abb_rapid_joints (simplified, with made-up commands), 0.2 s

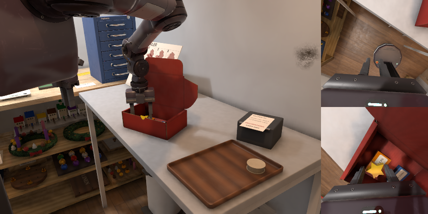R joints 82 -5 -115 60 -65 5 119, 497 47 38, 0 0 -100, 64 -77 0, 58. L joints 90 71 -111 130 -74 -14 147, 325 268 120, 0 0 -100, 0 -100 0, 25. Torso joints 873. Base. Camera -201 -569 441, 75 56 -36, 58 -81 -5
T_ROB_R: MoveAbsJ [81.9,-4.9,-115.1,60.2,-64.6,4.7,118.5], v10, fine, tool0;
T_ROB_R: g_MoveTo 57.8;
T_ROB_L: MoveAbsJ [89.8,71.4,-110.9,130.1,-73.6,-13.8,146.7], v10, fine, tool0;
T_ROB_L: g_MoveTo 25.3;
Set_torso [872.7];
Set_base [0.0,0.0,0.0];

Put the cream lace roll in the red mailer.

T_ROB_R: MoveAbsJ [81.9,-4.6,-115.0,60.7,-64.6,4.5,118.7], v10, fine, tool0;
Set_base [0.0,-0.1,0.0];
